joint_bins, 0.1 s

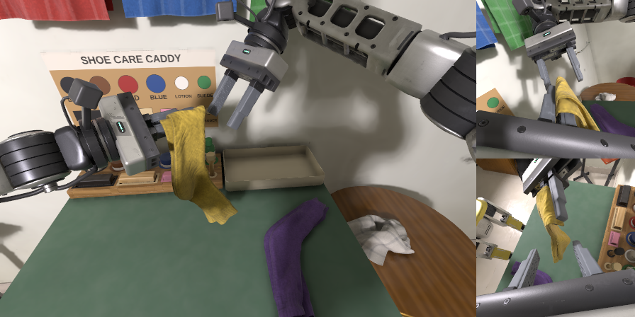R joints 98 21 -80 58 -52 96 -72, 503 -41 1088, -29 55 -78, 89 46 0, 56. L joints 80 53 -85 116 -153 -1 -158, 488 20 1094, 46 -89 0, -73 -38 -56, 4. Torso joints 377. Base. Head -8 36. Camera 127 -12 1265, 80 -11 -59, -14 -99 0

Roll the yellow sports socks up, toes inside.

123 130 132 129 133 126 127 130 130 128 126 128 123 128 123 9 128 128 128 128 128 128
